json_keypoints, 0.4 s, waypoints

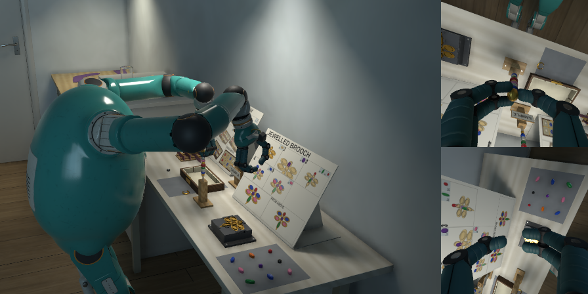R 420 -336 269, 33 -7 -94, -90 -32 -29, 22, tips 0 -20 130, 12 19 131, -12 19 130. L 376 8 192, 0 -1 -100, -25 97 0, 4, tips 0 12 129, 12 -10 130, -12 -7 130. Base. Camera -249 -1582 846, 38 86 -34, 92 -39 2
{"right": {"points": [380.9, -327.6, 382.1, 438.8, -329.7, 274.9, 401.2, -343.0, 263.0], "thumb": [0.0, -19.8, 129.8], "index": [11.5, 19.1, 130.5], "middle": [-11.5, 18.7, 130.4]}, "left": {"points": [376.9, 8.7, 312.1, 373.4, 19.5, 192.1, 379.3, -3.5, 192.2], "thumb": [0.0, 11.9, 129.3], "index": [11.5, -10.4, 130.3], "middle": [-11.5, -7.3, 130.0]}, "base": [0.0, 0.0, 0.000]}

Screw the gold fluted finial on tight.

{"right": {"points": [381.0, -327.6, 382.0, 438.8, -329.7, 274.9, 401.2, -343.0, 262.9], "thumb": [0.0, -19.8, 129.9], "index": [11.5, 18.5, 130.4], "middle": [-11.5, 18.8, 130.3]}, "left": {"points": [377.2, 8.1, 312.1, 367.6, 18.5, 192.2, 385.2, -2.5, 192.1], "thumb": [0.0, 14.4, 129.4], "index": [11.5, -12.4, 130.3], "middle": [-11.5, -9.6, 130.1]}}
